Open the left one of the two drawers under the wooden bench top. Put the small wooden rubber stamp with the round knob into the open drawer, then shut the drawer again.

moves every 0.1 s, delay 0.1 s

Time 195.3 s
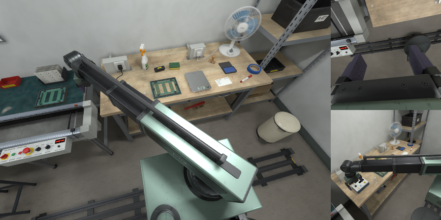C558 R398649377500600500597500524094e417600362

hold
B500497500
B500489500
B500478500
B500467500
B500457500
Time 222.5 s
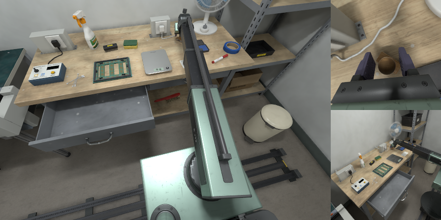C558 R526637501498575566600500504052e528600444

R500500500500500500460
R500500500500500500462
hold
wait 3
R500499500
R500495500e501495499
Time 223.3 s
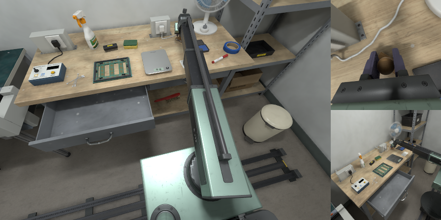C558 R526637501498575566600500504029e528600444

R500487500e501488499
R500479500e501481499
R500474500e501478498
R500474500e501478497
R500477499e501479499
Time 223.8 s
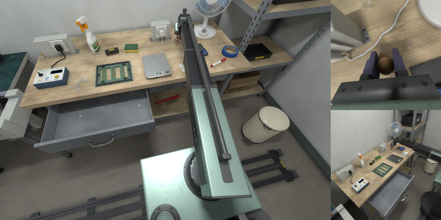C558 R526636501498574567600500504029e529601444

R500483500e500482501
R500492500
hold
hold
hold
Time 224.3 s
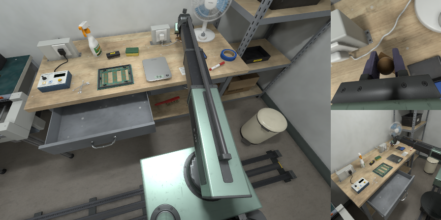C558 R526637501498575566600500504029e528600444

hold
R496499492500499500500
R491499482500497500500
R485500472500496500500
R480501466500495500500
R474501462500494500500
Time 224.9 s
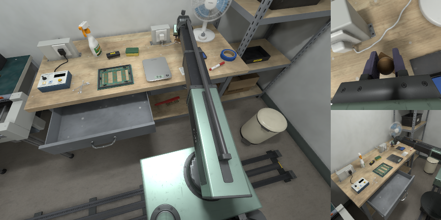C558 R522637494495575566600500508029e526600436

R469500460499493500500
R465500460499492500500
R464501461500491500500
R462501462500491500500
R462501463499492501500
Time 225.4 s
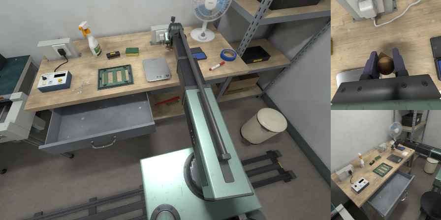C558 R505637472486575565598499522029e515600415

R461500463499491500500
R460500464499491500500
R460500464499491500500
R461500464500491500500
R461501464500491500500
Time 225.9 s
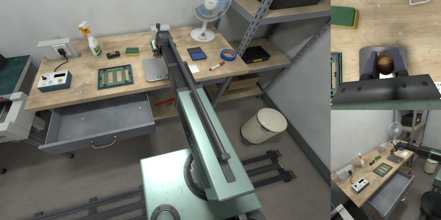C558 R483637451476576561593499537029e501600397

R461501464499490500500
R461501464499490500500
R461500464499491500500
R461501463499491501500
R462500462500491501500
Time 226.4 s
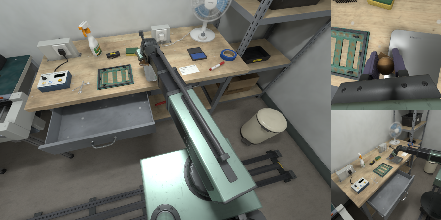C558 R461637430466576555585499553029e488600381

R463500461500491500500
R463501461499490500500
R464501460499490500500
R465500460500491500500
R467500459500492500500
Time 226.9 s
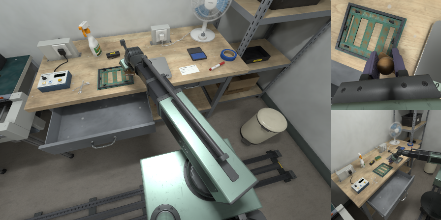C558 R441637408457577548574499567029e475600364

R468501458499492500500
R468501457499492500500
R469500456500492501500
R471500455500492501500
R473501455499492500500
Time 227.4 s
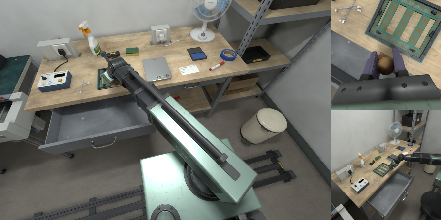C558 R423638384451577541563499578029e464600346

R477501460499494500500
R482500466499495500500
R488499475500496500500
R492499484500498500500
R496500492
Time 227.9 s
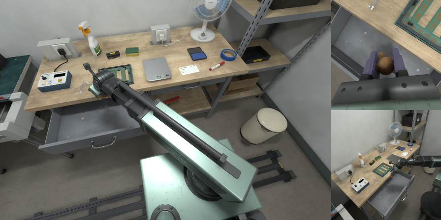C558 R412638364447577535554499584029e457600331

hold
hold
hold
R500503500e500503501
R500508500e500508501
R500513500e500513501
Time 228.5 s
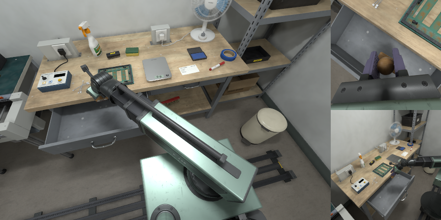C558 R411638362446577534554500584029e456600329

R500518500e500517501
R500523500e499520501
R500527500e498522502
R500528500e498522502
R500527500e499521502
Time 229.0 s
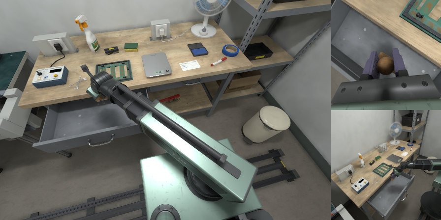C558 R411638362447578534554500584029e456600330

R500525500e500521501
R500526500501499502500e500521501
R500526500e500521501
R500526500e500521500
R500525500e500521500
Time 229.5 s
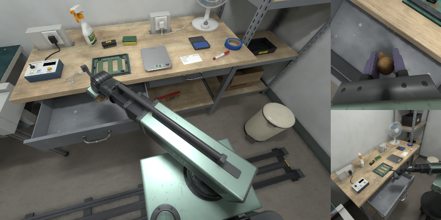C558 R411638362447578533553500585029e456600330

R500526500e499521500
R500526500e499521500
R500526500e499521500
R500526500e500521500
R500526500e499521500
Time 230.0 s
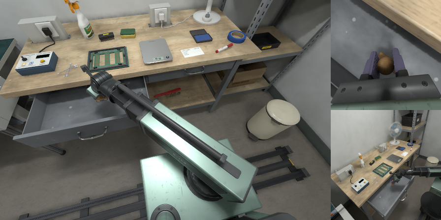C558 R411638362447578533553500585029e456600330

R500526500e500521500
R500525500e500521500
R500523500e501521499
R500520500e502521498
R500515500e502516498
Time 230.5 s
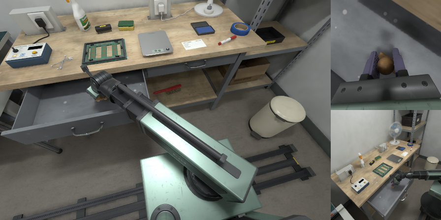C558 R411638362447578533553500585029e456600330

R500507500e500508499
hold
hold
R500500500500500500527
hold
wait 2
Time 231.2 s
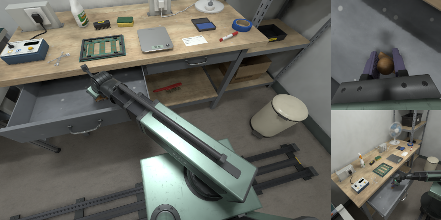C558 R411638362446577534553500585029e457600330

hold
hold
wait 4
R500499500
R500493500e500493500
R500485500e499485500
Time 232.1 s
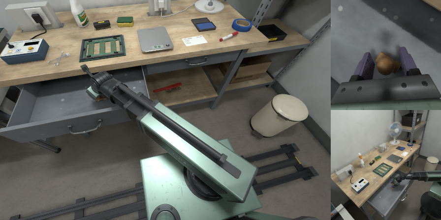C558 R411638362446577534553500585056e457600330

R500478500e501480499
R500473500e502478498
R500472500e502478498
R500473500e501479499
R500474500e500479499
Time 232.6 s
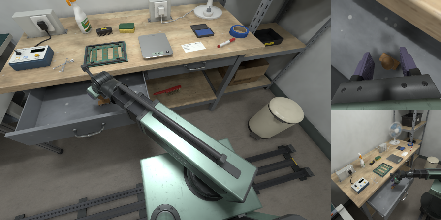C558 R411637362445576535553500585056e457600329

R500475500e500479500
R500477500e499479500
R500482500e498479501
R500490500e498488501
R500498500
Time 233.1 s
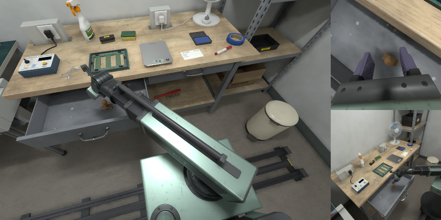C558 R411637362446577534553500585056e457600330

hold
hold
hold
R502500489501503500500
R504499476501507501490
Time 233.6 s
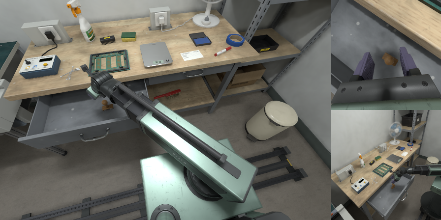C558 R411638361446577535554500584056e457600330

R502497464502512502500
R500496456503516502481
R499495454504517502500
R499495456503517503472
R499495458503518503500
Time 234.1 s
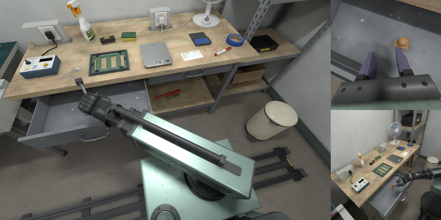C558 R411636339455573552574498567034e456600306

R501495458503518502491
R502495456503518502500
R503495453503518503491
R504496451503517503500
R506496451503515502491
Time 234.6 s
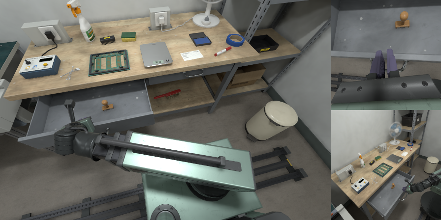C558 R413633314472567569592499538009e452600280

R507498460502511501500
R507499472501507500500
R505500486500504500500
hold
hold
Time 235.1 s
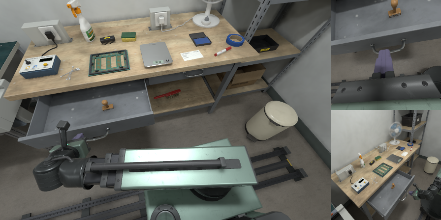C558 R416631298482564575597500523000e450600263

hold
hold
hold
R499501500
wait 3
R500502500
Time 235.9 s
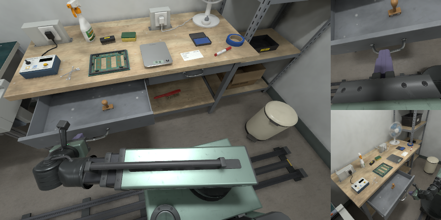C558 R416631298482564574597500523000e449600263

R500507500e500507500
R500514500e500514500
R500521500e500519501
R500527500e499522502
R500528500e499522502
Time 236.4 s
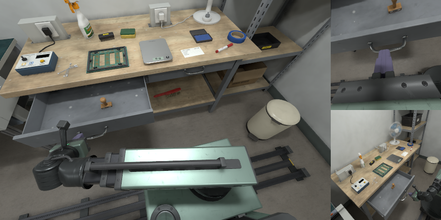C558 R416632298482565574597500523000e449599263

R500526500e499521501
R500525500e500521501
R500526500e499521501
R500526500e500521501
R500525500e500521500
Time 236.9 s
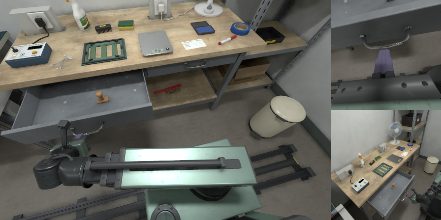C558 R416632298482566573597500523000e449599263

R500522500e500521499
R500517500e500519498
hold
hold
hold
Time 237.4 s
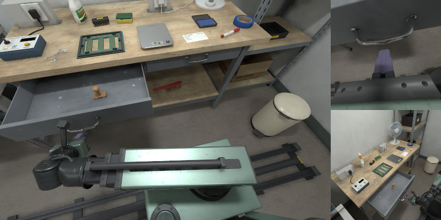C558 R416631298482564575597500523000e449600263

hold
hold
R498500506
R497500512
R497500515
R496500516
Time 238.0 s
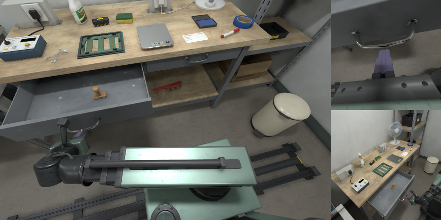C558 R415631301482564575597500523000e449600265

R494500523
R493500530
R490501540
R489501545
R488501547500500500500
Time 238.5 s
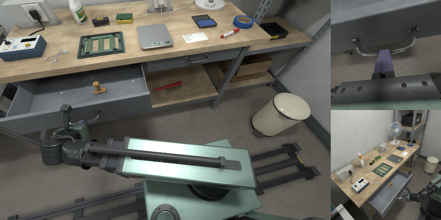C558 R411631316482564574597500524000e445600277

R489501547
R489500547
R488500547
R488500547
R488500546
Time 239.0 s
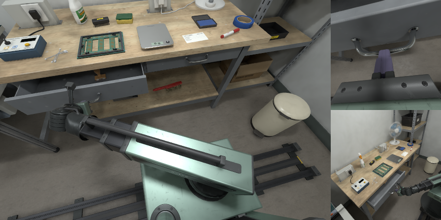C558 R405631341482564574597500524000e438600297

R489500546
R489500546
R490500541
R492500534
R494500526
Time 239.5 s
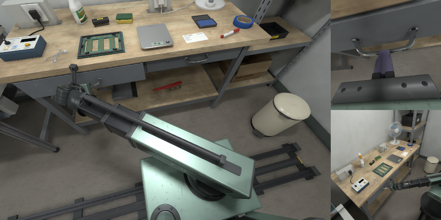C558 R399631366482564574597500524000e430600318

R495500520
R496500515
R497500512
R498500508
R499500504
